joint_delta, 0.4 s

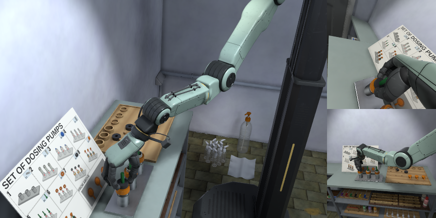R joints -57 40 53 -15 -59 24, 518 621 110, 1 0 -100, 80 60 1, 29, tips 20 30 149, 31 77 149, 8 79 150, -13 51 68. Torso joints 742. Camera 267 1446 883, 13 -86 -50, -98 -17 4

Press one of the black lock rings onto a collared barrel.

R501507458495531509485t503537487i498483495m499481492r500501499
